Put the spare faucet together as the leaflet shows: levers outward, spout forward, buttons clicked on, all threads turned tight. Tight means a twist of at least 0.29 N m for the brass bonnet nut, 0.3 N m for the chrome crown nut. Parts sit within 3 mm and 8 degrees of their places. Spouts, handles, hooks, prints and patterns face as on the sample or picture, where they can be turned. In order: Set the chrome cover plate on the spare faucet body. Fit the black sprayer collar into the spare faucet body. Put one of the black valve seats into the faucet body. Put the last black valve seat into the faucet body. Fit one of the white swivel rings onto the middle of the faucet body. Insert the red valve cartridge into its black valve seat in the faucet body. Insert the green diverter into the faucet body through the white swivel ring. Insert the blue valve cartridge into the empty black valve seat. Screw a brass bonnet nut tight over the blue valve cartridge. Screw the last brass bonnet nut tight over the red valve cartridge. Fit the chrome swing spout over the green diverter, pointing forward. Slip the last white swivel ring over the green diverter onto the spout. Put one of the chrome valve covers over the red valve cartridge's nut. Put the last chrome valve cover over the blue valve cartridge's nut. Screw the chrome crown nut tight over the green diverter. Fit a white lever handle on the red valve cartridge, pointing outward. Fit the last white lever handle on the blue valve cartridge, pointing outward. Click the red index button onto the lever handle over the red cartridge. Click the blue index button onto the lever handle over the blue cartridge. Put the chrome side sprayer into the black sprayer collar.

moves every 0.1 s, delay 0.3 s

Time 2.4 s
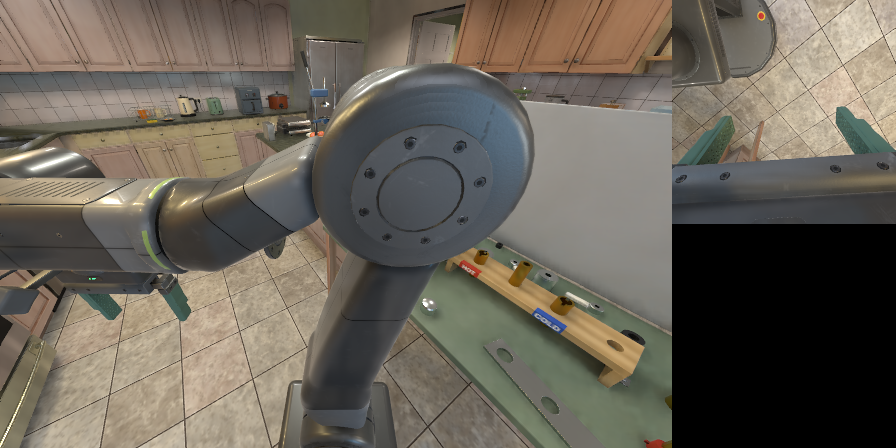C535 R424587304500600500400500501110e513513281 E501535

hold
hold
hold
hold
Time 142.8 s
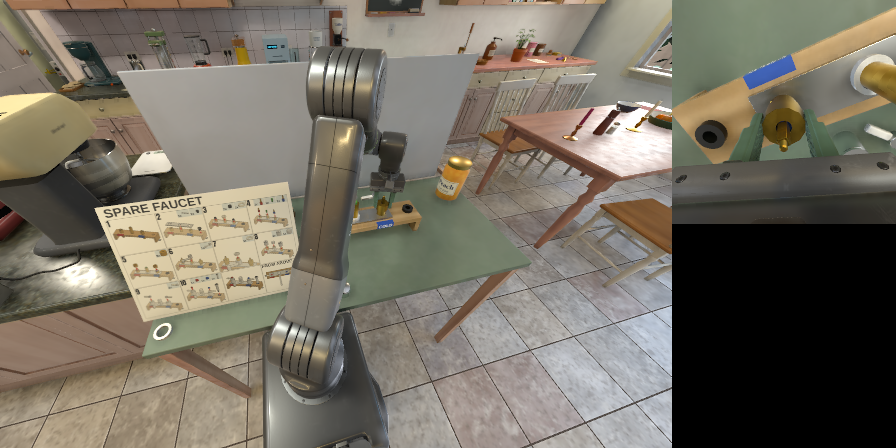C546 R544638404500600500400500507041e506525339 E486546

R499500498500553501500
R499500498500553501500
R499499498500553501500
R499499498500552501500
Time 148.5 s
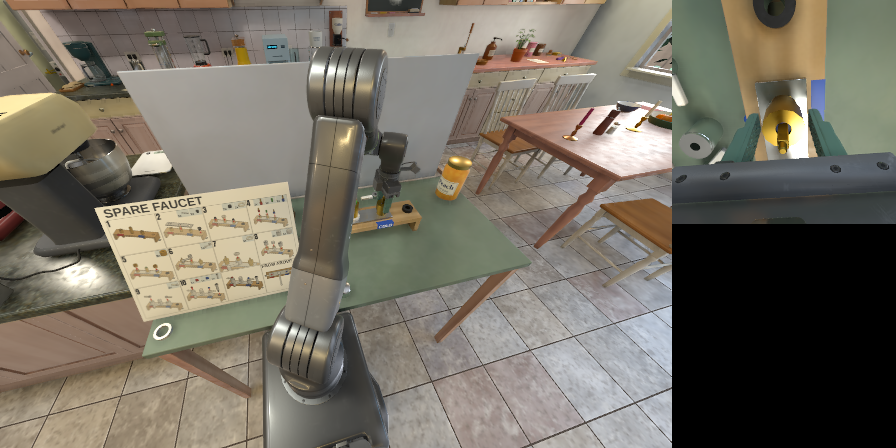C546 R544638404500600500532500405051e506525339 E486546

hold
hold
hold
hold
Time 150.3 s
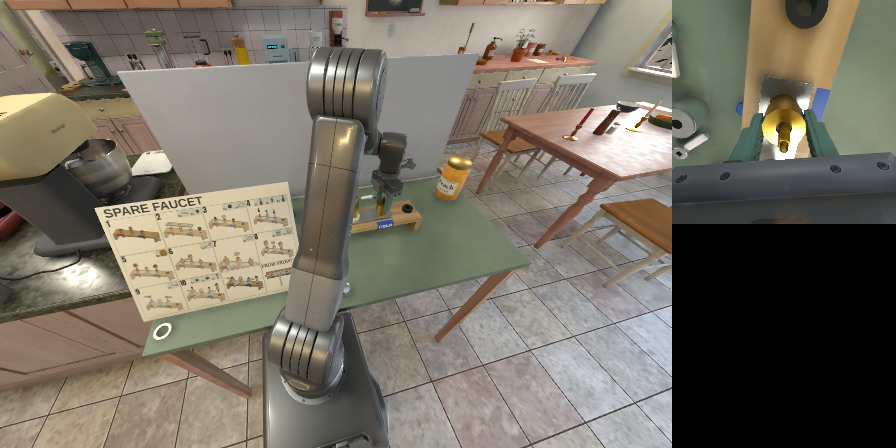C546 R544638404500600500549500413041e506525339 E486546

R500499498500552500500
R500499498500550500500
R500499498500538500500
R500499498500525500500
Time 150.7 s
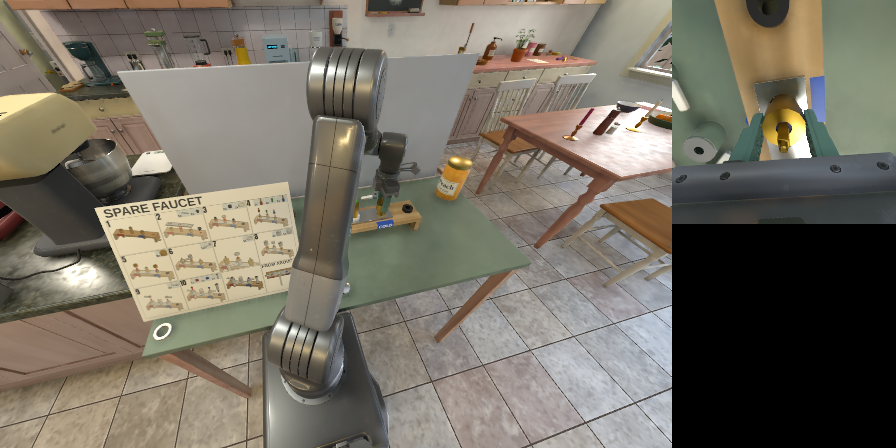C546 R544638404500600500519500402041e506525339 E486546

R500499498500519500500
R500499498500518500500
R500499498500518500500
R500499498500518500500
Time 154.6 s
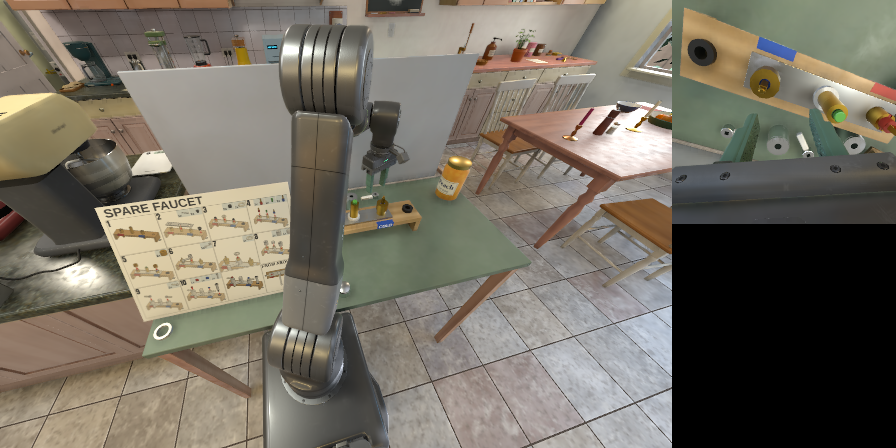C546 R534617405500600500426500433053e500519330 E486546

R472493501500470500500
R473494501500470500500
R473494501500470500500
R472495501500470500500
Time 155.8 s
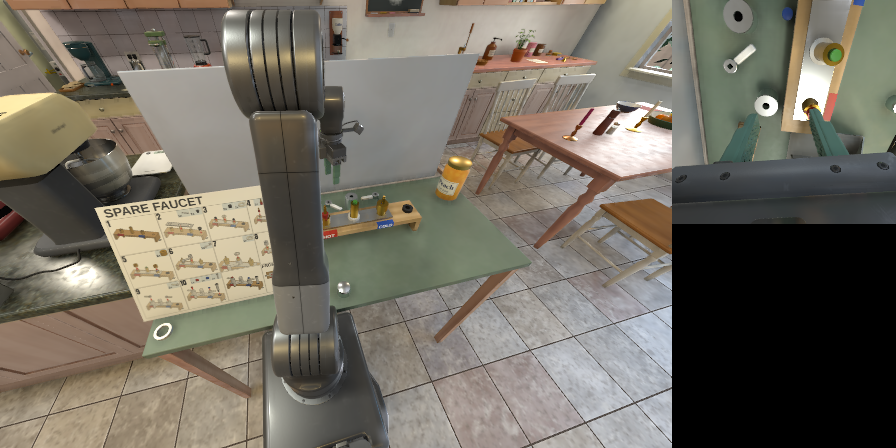C546 R496610409500600500549500413053e486516324 E486546

R485504501500490501500
R494504499
R499502499500499500500
hold
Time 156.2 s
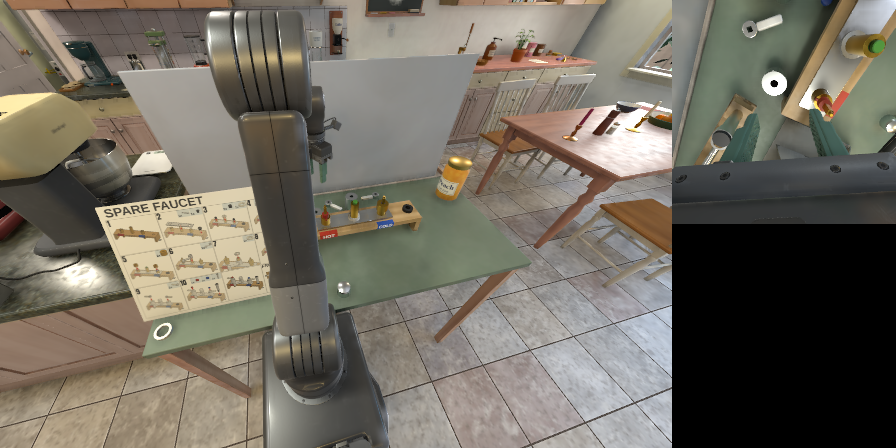C546 R484610410501600500572500431053e482516324 E486546

R500499499
hold
hold
hold
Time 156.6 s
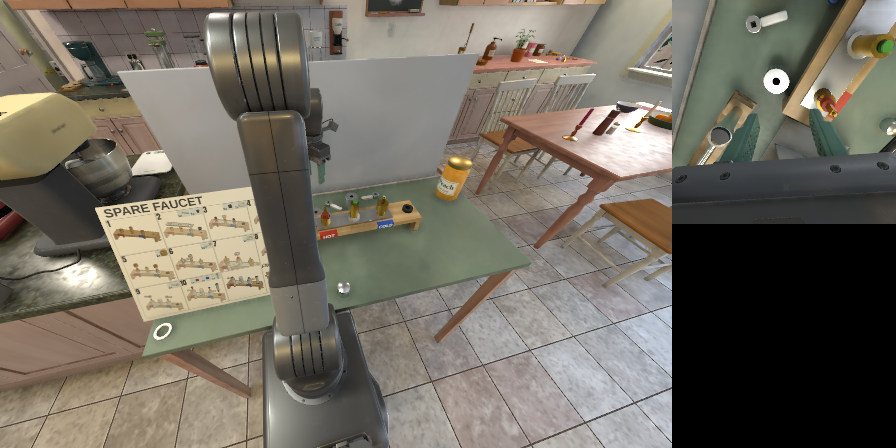C546 R484611410500600500574500432053e481516324 E486546

hold
R501499499
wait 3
B500504500
B500515500
B499530500
B499544500
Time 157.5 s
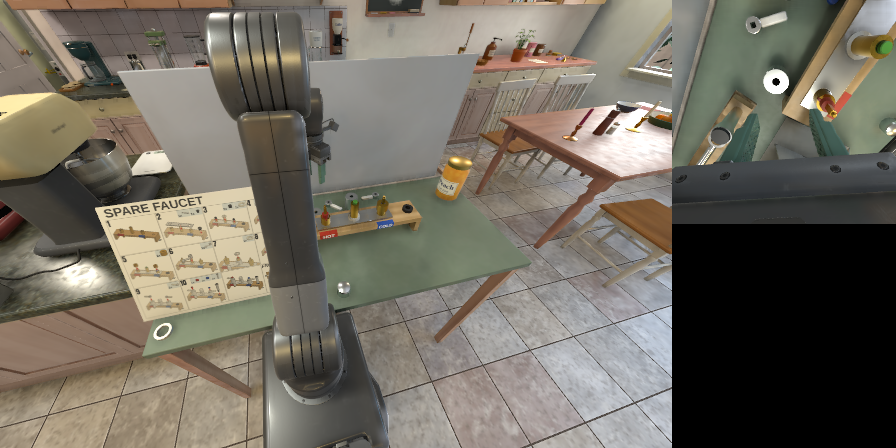C546 R484611410500600500574500432053e481516324 E486546

R497499497 B499553500
B499557500
B498555500
B498548500
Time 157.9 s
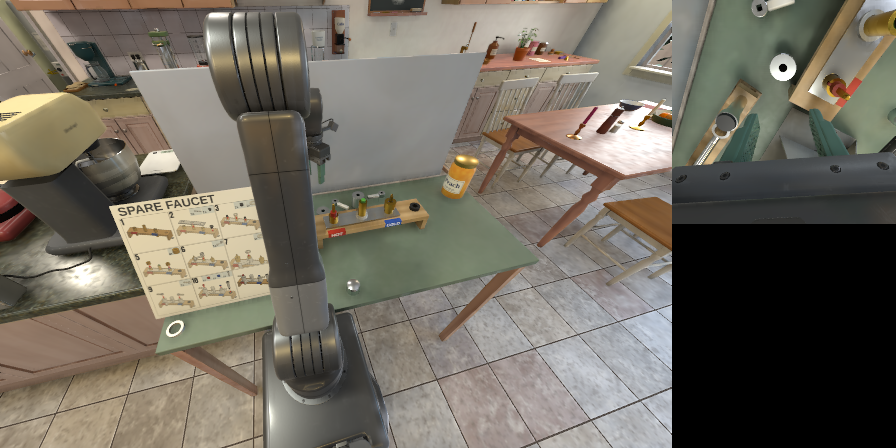C546 R483611409500600500574500432053e477516323 E486546

B499536500
B500522500
hold
hold
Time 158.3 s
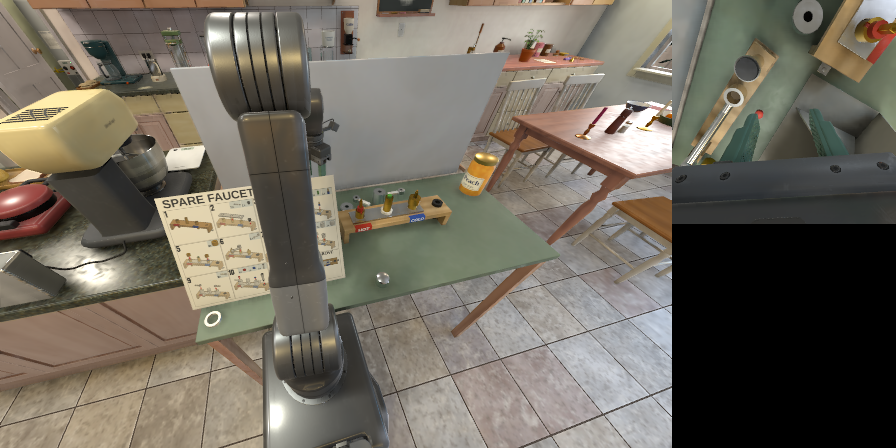C546 R484611410501600500574500432053e482516324 E486546

hold
hold
hold
hold
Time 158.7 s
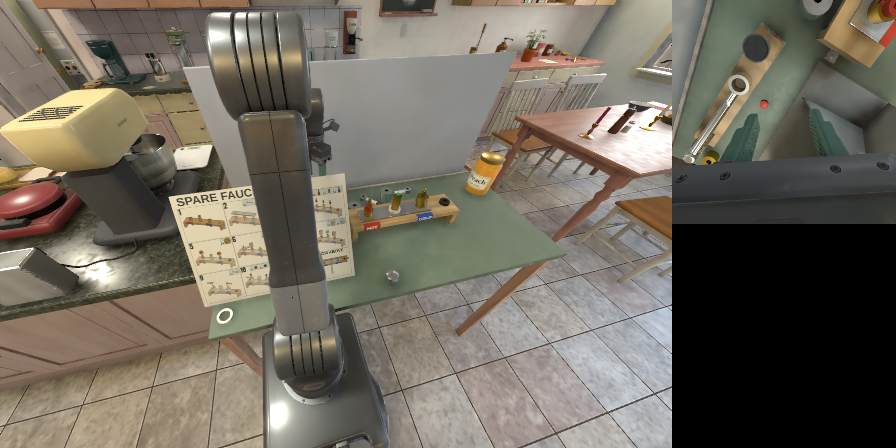C546 R485611410501600500574500432053e483516324 E486546

hold
hold
R488503499
R475508499500500501500
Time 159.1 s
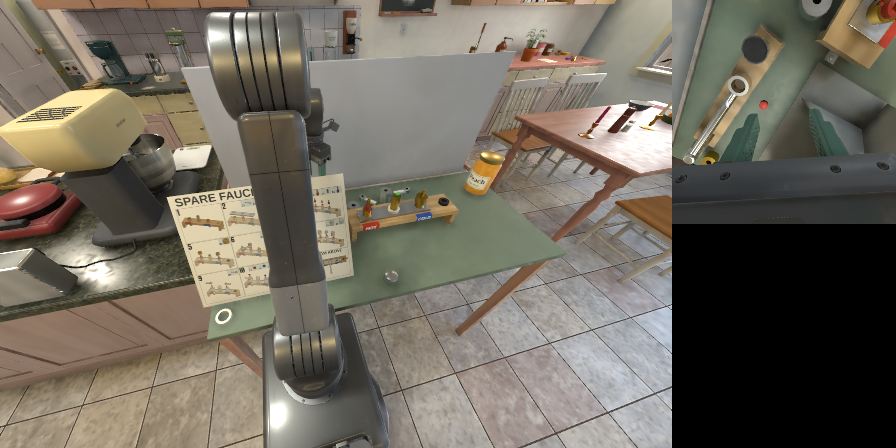C546 R484611410500600500574500432053e482516324 E486546

R462512498499500502500
R454515498498500502500
R449516498497500502500
R448516499497500503500
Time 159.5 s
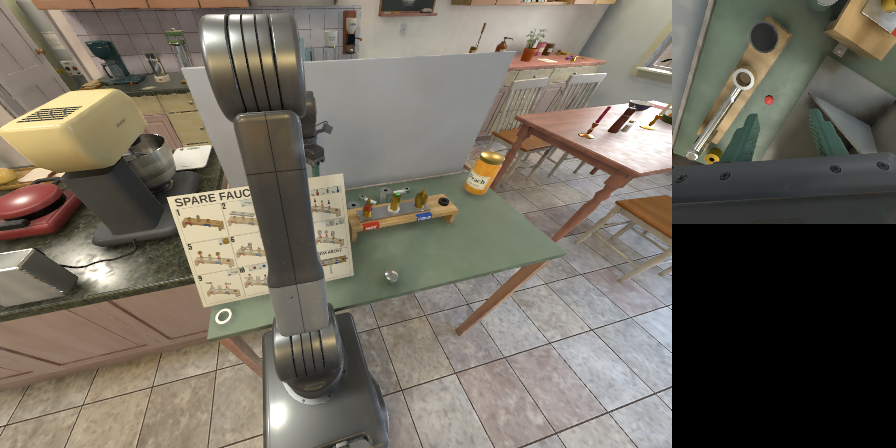C546 R477614410500600500574500432053e480517325 E486546

R449516498497500503500
R450516498497500503500
R450516498497500504500
R449516498497500504500
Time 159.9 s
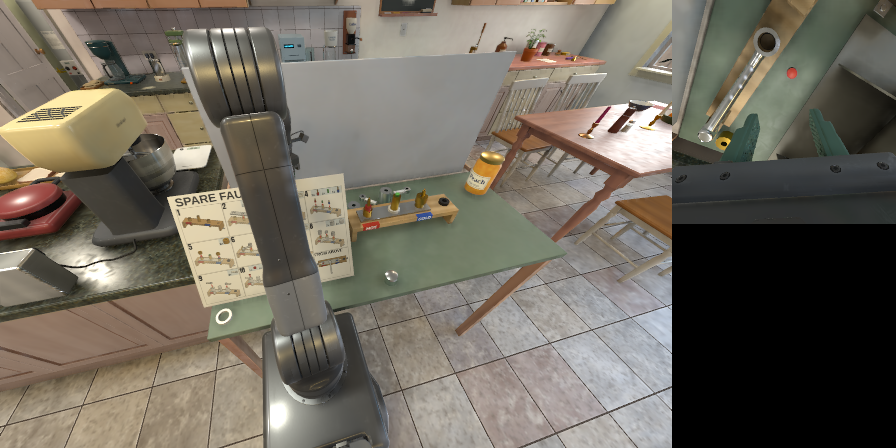C546 R456621409496600495574500432053e472520329 E486546

R449516498497500504500
R450517499498500503500
R451519499498501503500
R453521498497501503500
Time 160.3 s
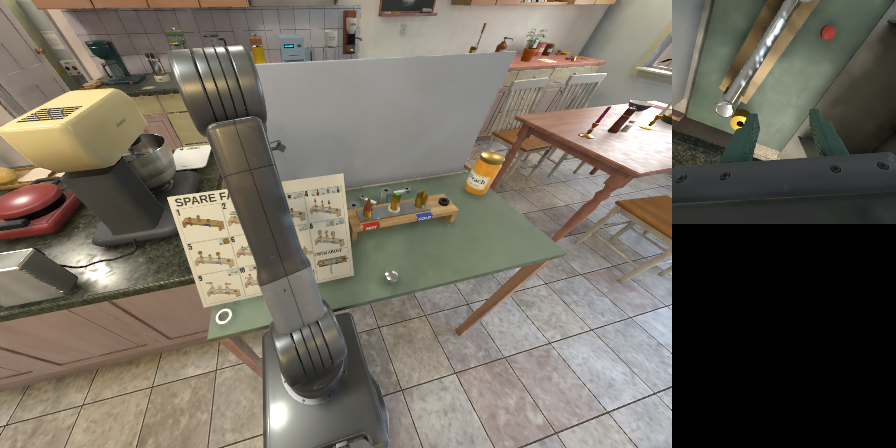C546 R436627409493599491574500432053e463525335 E486546

R456524498497500503500
R462526499498500503500
R473525499
R484522499
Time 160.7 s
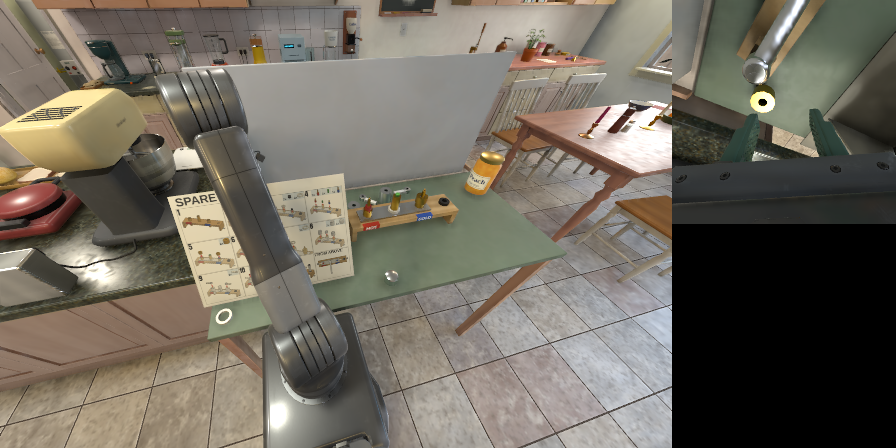C546 R413637408488598487573499432053e452532340 E486546

R494514499500500501500
R499507499
hold
hold
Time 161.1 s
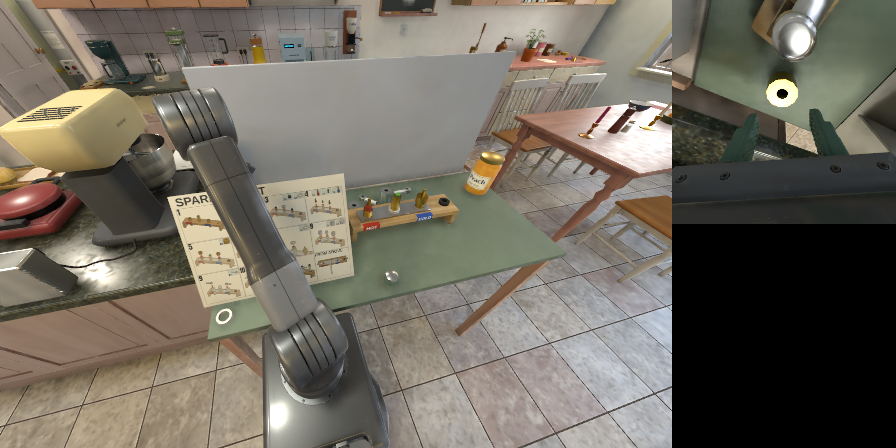C546 R402648408486598485573500432053e444540345 E486546

hold
hold
hold
R502499500
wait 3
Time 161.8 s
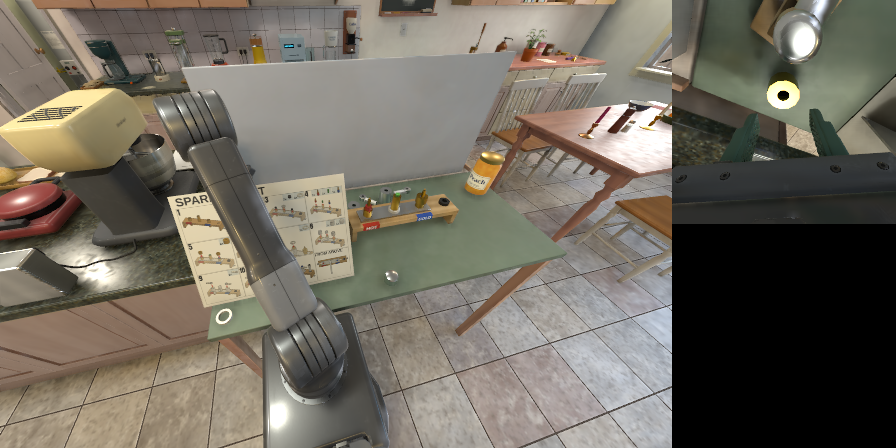C546 R402649408486598485573500432053e443540346 E486546

R501505499
R502513500
R502522500500501500500
R502526500
R501523499
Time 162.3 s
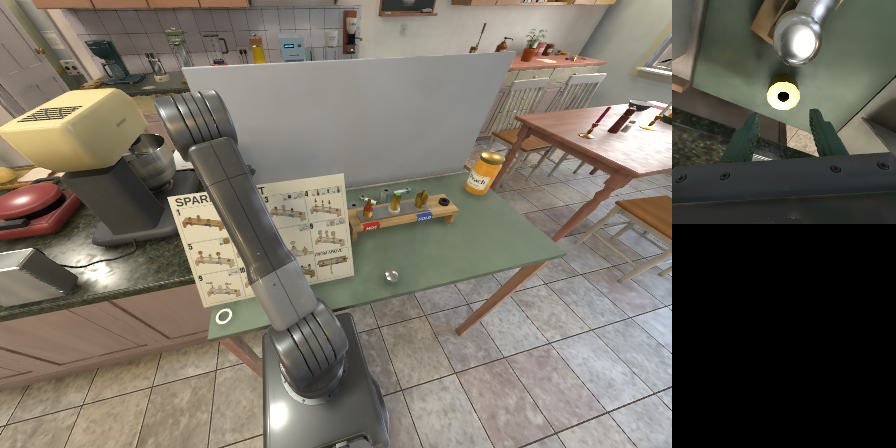C546 R402649408486598485573500432053e443541346 E486546

R501515499
R501509499
R501505499
R501503499
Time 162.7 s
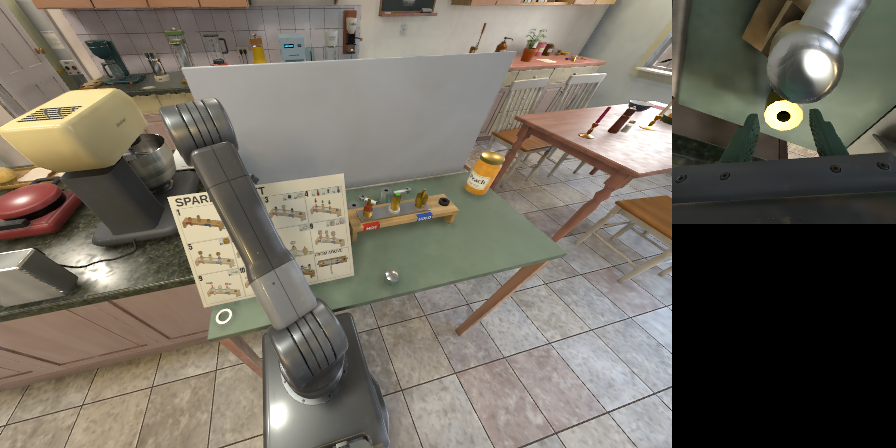C546 R402660409486598485573500431053e441545349 E486546

hold
hold
hold
R501499500500500500460
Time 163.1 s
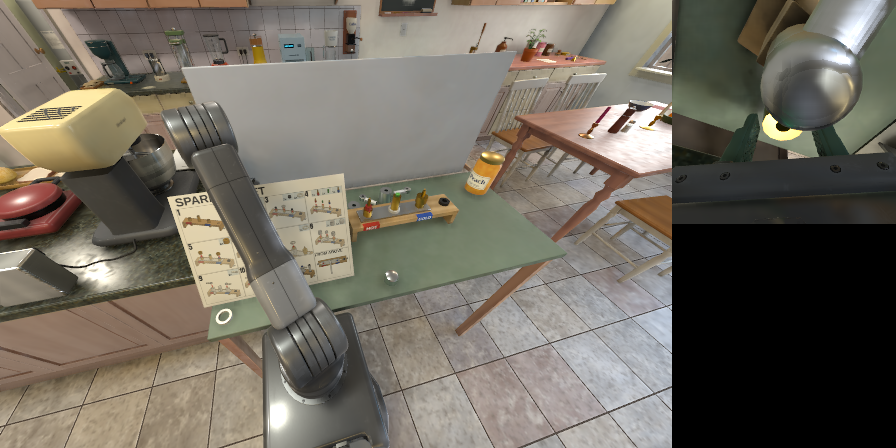C546 R402663408486598485573500431053e440547350 E486546

R501499500500500500460
R501499499500500500460
R501499499
hold
R501499500500500501460
hold
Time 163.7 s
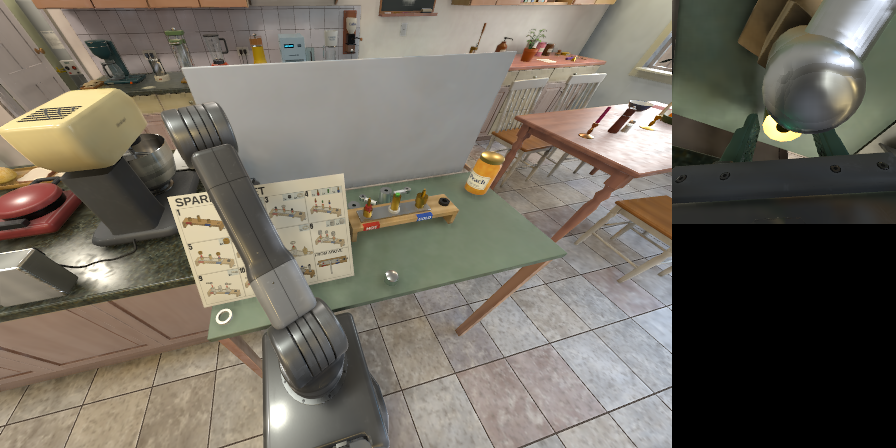C546 R402663409486598485573500431053e440547350 E486546

R501499499500500500500
R501492499
R501480499
R504465500
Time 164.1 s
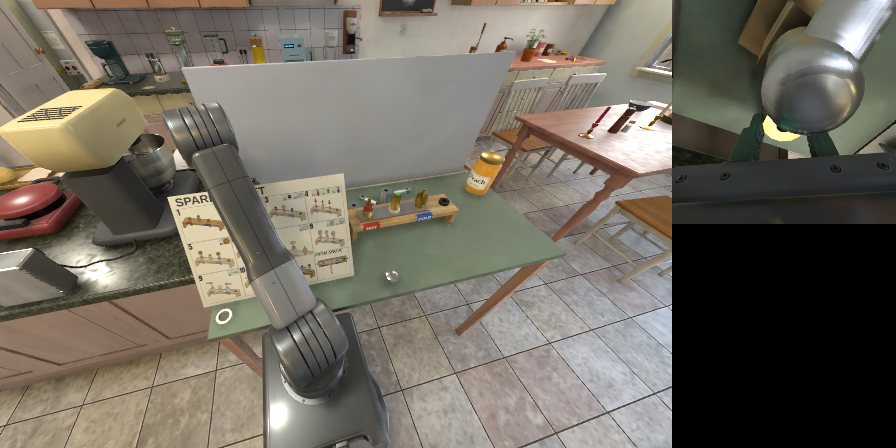C546 R402663409485598485573500431041e440547351 E486546

R509453500
R516448501
R525450502
R534457503
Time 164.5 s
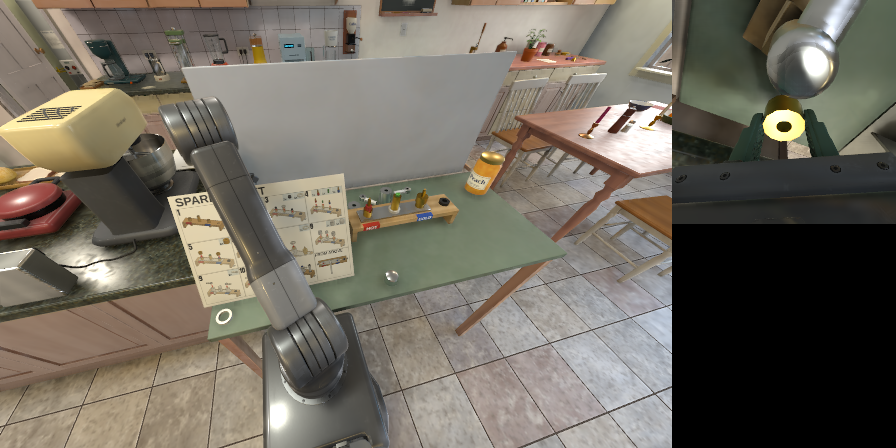C546 R403655409486598485573500431041e442543348 E486546

R542464505
R547473506
R551480506
R554486506
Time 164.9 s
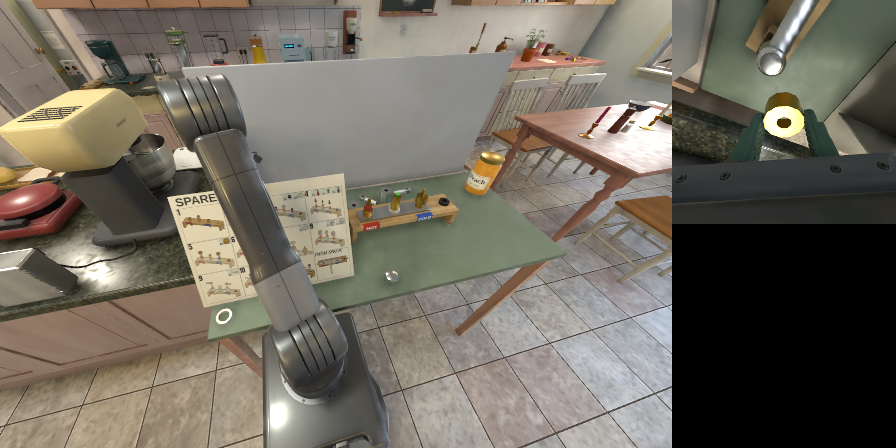C546 R412635410485598485573500431041e451533342 E486546

R555490505
R555493504
R556493503
R556493501
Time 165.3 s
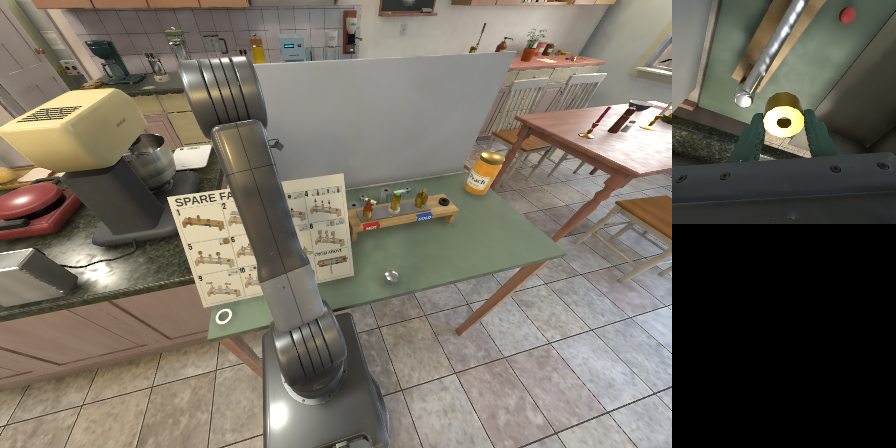C546 R434626413485598485573500431041e462528340 E486546

R555492499
R555492497
R555493495
R554493493
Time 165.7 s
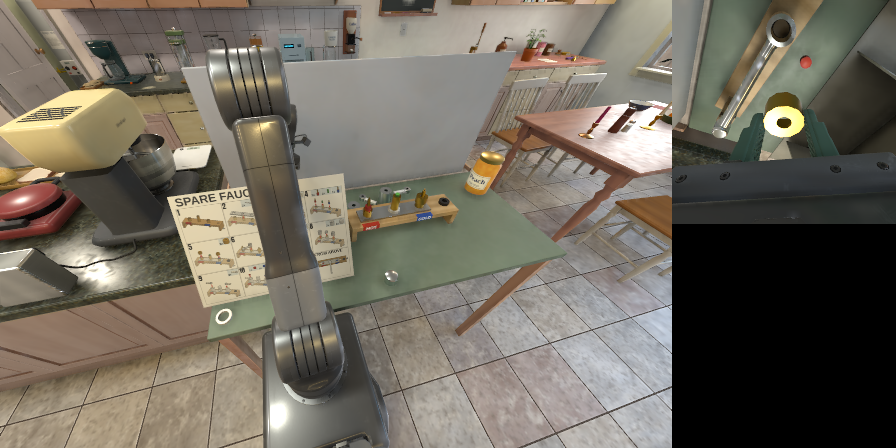C546 R457623415485598485573500431041e473525339 E486546

R554492491
R554493489
R553493487
R553493486
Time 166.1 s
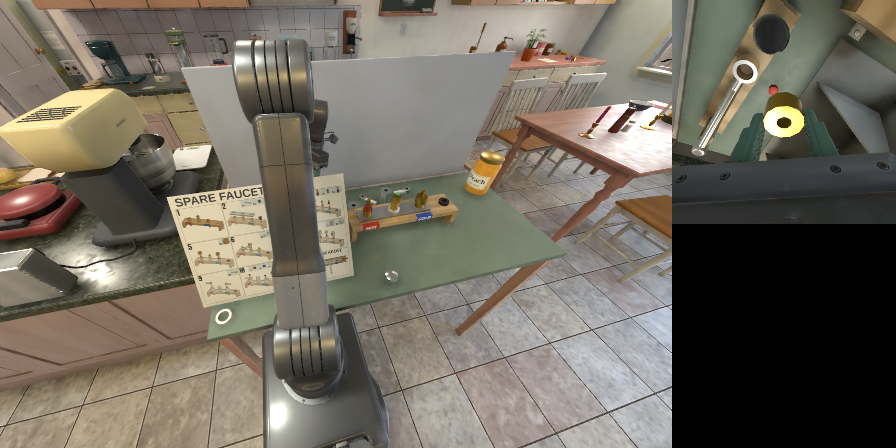C546 R478620413485598485573500431041e482523338 E486546

R553493486
R552495486
R550497486
R544500487
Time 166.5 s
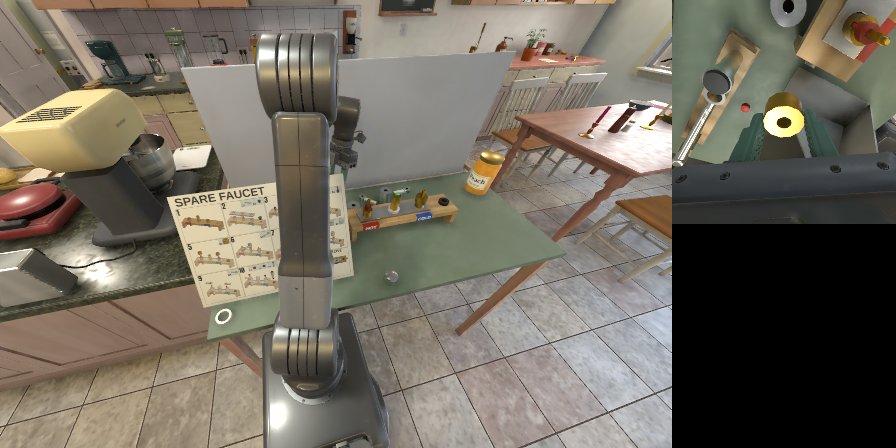C546 R504617408485598485573501431041e491521335 E486546

R534503490
R521505493
R509504496
R502502498
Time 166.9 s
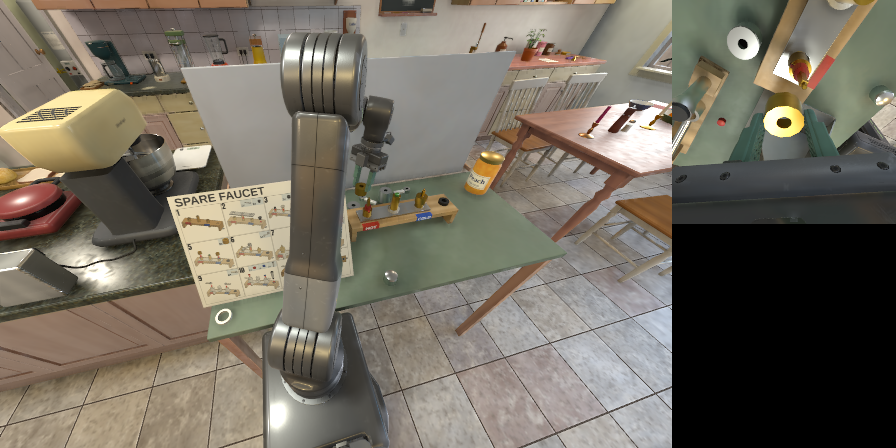C546 R525616403485598485573501431041e499521334 E486546

hold
hold
hold
hold
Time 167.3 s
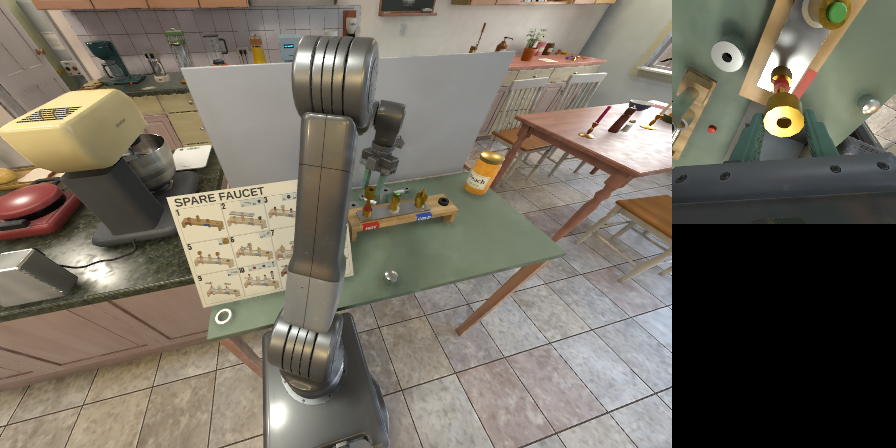C546 R531618401485598485573500431041e502522335 E486546

hold
R497499498
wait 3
R499506499
R498515499500500499500
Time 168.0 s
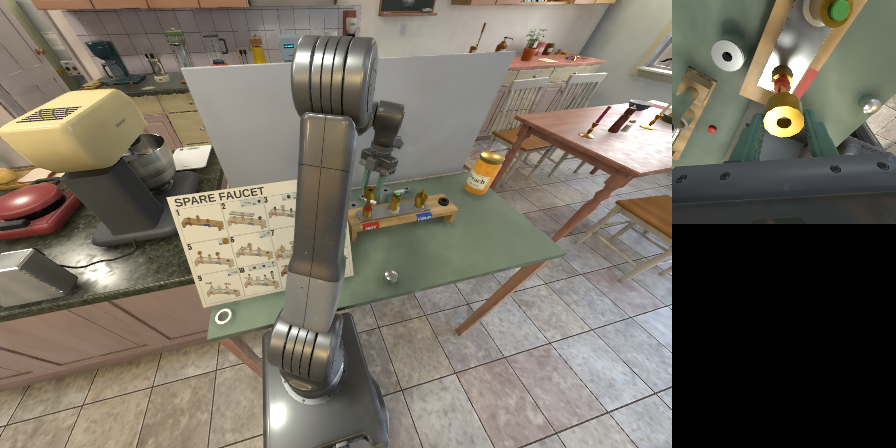C546 R531618401485598485573500431041e502522335 E486546

R498521499
R499523499
R500521499
R500516499
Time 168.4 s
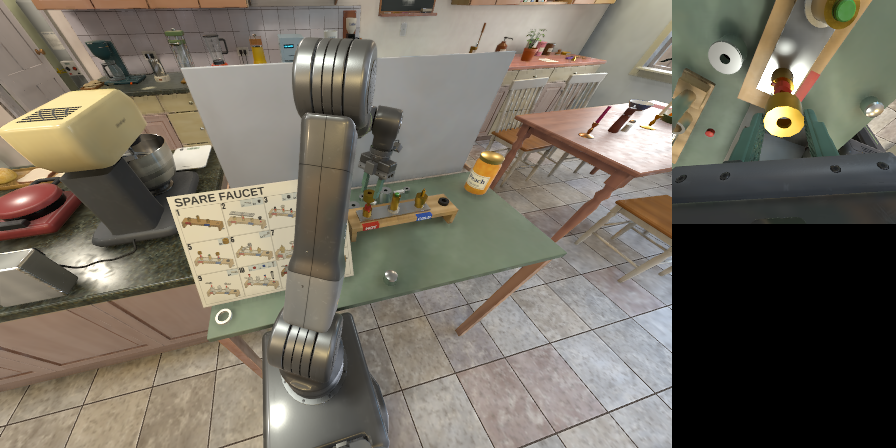C546 R530623401486598485573500431041e502523336 E486546

R499511498
R499507498
R499504498
R499502499
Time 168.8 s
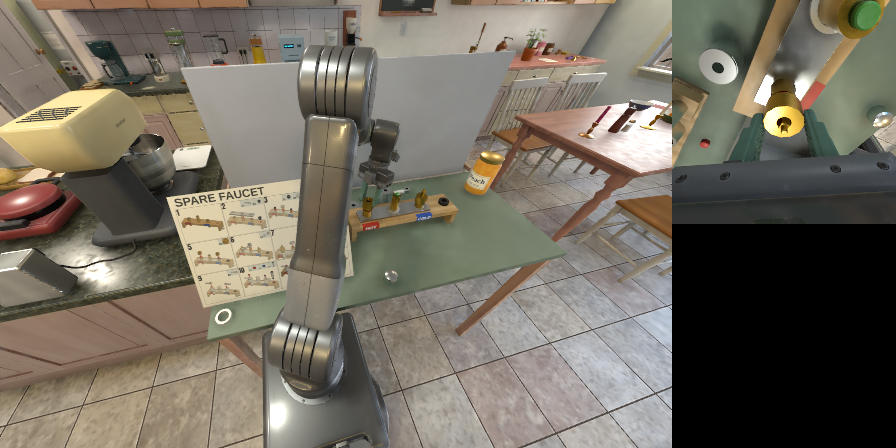C546 R530631401486598485573500431041e503525339 E486546

hold
R499501499
R499502499
R499503499
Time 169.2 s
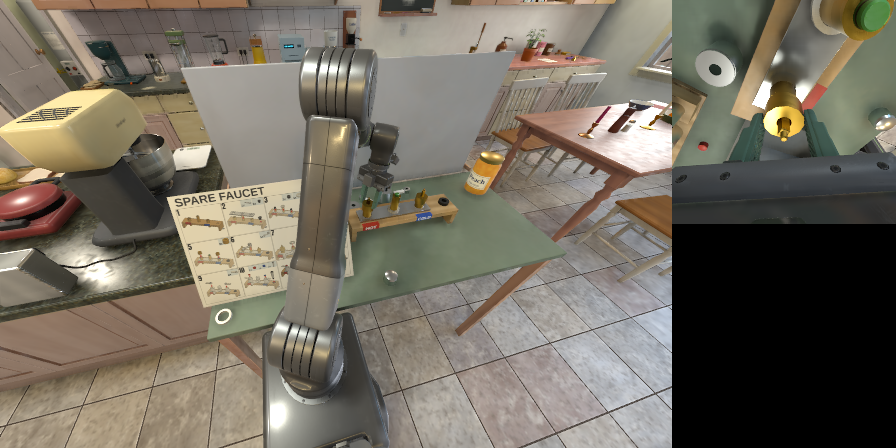C546 R530633402486598485573500431041e503525341 E486546

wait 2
R499501499
R499498500
hold
R499499499
hold
R500500498
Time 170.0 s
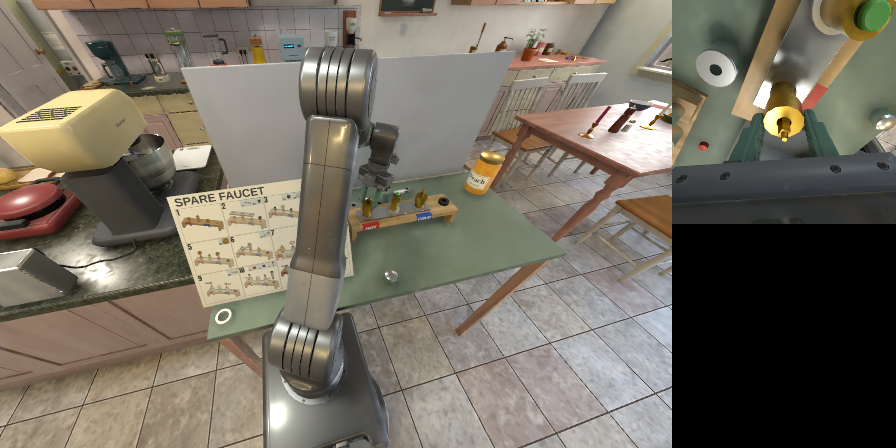C546 R530633402486598485573500431041e503525340 E486546

hold
R500501499
R499501499
R499501499
hold
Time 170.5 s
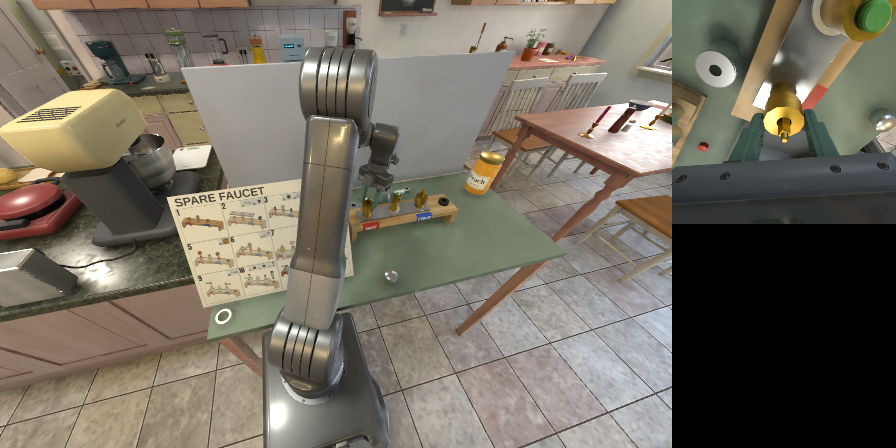C546 R530634401486598485573499431042e503526341 E486546

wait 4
R499499499
hold
hold
hold
R499499499500500500512
hold
hold
hold
R500501498502500498500
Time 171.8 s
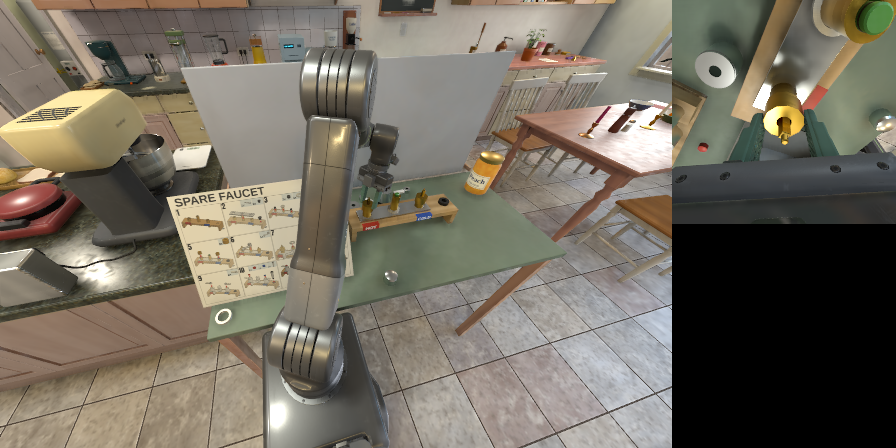C546 R530634402486598485573499431041e503526341 E486546

R500504498506500495500
R499506499509500492500
R499506499510500491500
R499504499509500492500
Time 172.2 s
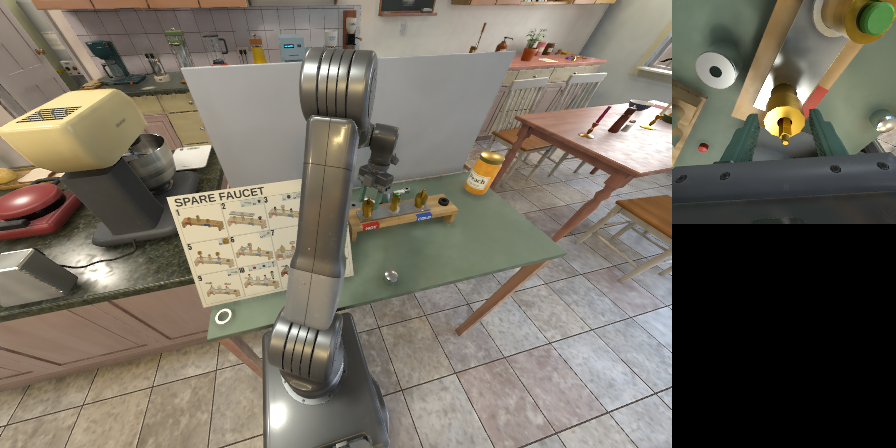C546 R530634402487598486573499431053e503526341 E486546

R500501499
R500500499
hold
hold
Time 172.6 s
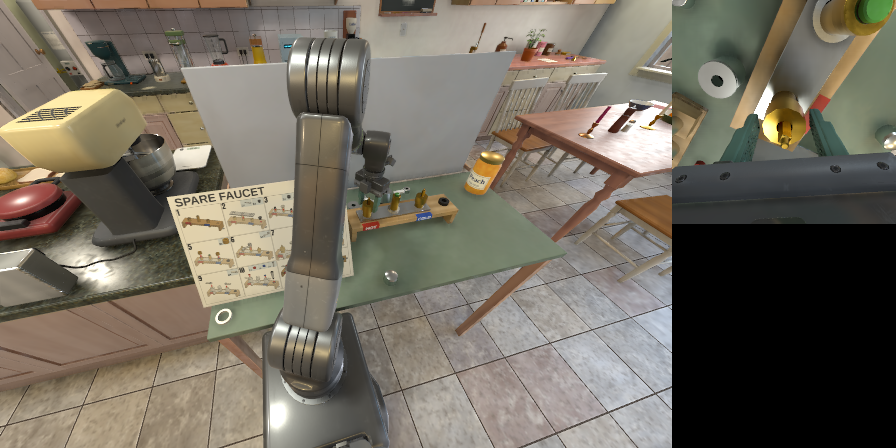C546 R530637402498600499573500431053e500522336 E486546

R499499499500500500460
R499499499500500500460
R500499499501500499460
R500499499501500499460
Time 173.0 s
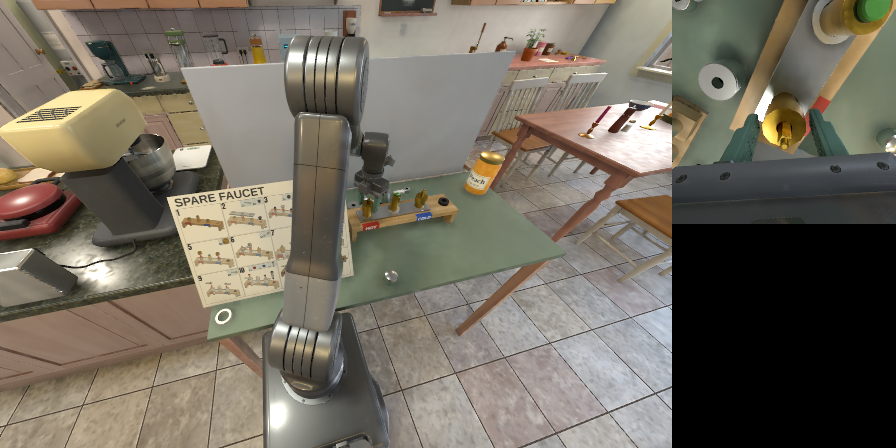C546 R530637402499600500573500431053e499522335 E486546

R499499499500500500490
R499499499500500500490
R499499499500509500490
R499499499500530500500
R499499499500547500500
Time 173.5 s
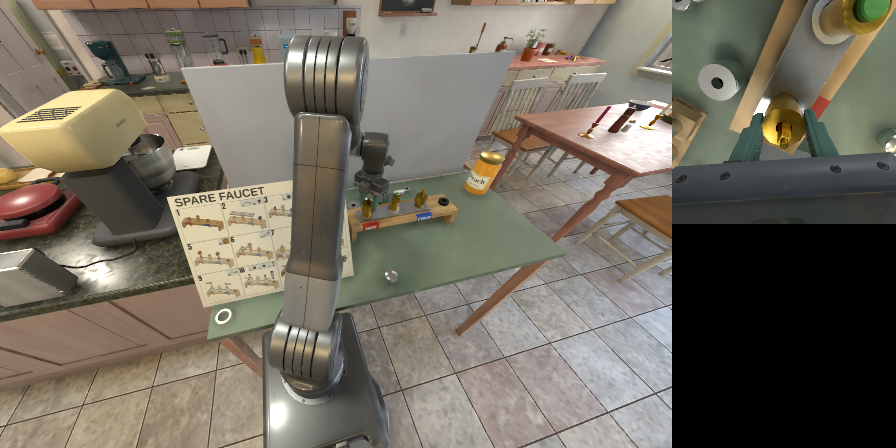C546 R530637402500600500573500431041e499522335 E486546

R499499499500553500500
R499499499501554500500
R499499499501555500500
R499499499501549500500
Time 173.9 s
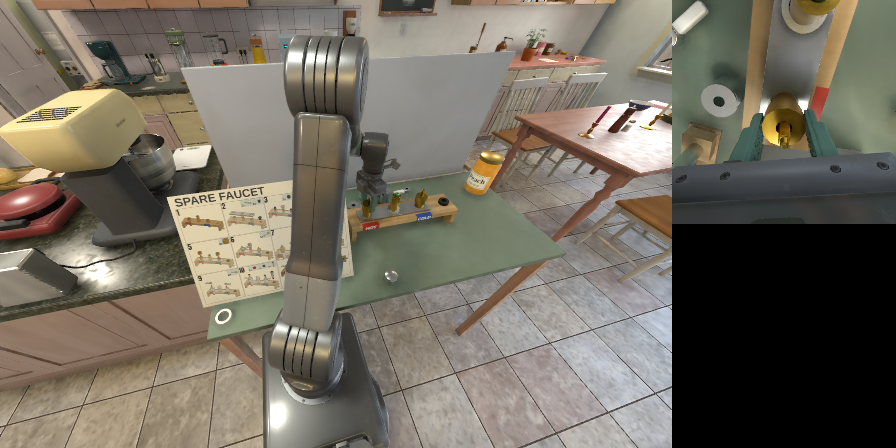C546 R530637402500600500541500409041e499522335 E486546

R499499499501535500500
R499499499501524500500
R499499499501519500500
R499499499501518500500
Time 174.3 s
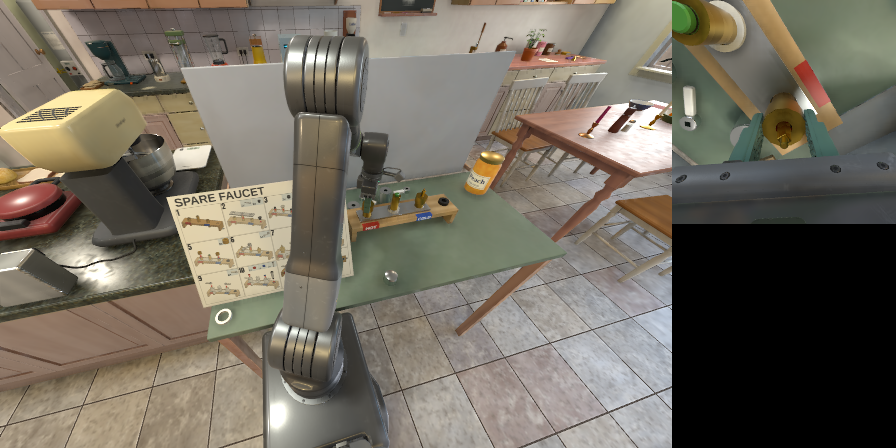C546 R530637402500600500466500406041e499522335 E486546

R499499499501518500500
R499499499501523500500
R499499499501537500500
R499499499501549500500
